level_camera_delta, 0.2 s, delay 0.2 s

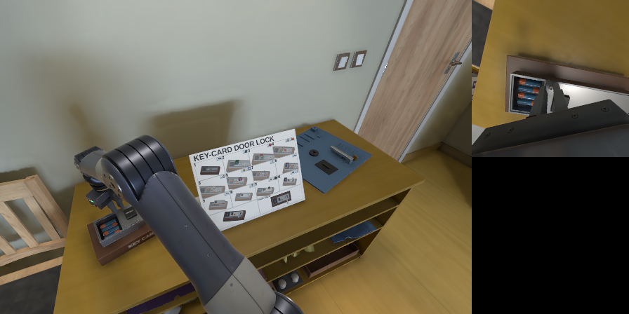R -412 630 487, -5 100 6, 41 -3 91, 15. Base. Camera 734, 0 64 77, 100 0 0

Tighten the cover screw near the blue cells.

R498499498499421493500 B500500500
